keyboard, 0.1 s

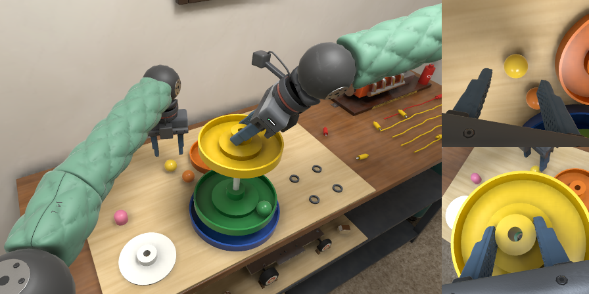R 53 410 504, -58 79 22, 36 0 93, 43. L -127 600 648, 0 100 0, 99 0 15, 54. Camera 686, 2 67 74, 100 -3 0

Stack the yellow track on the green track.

R> f3 x11
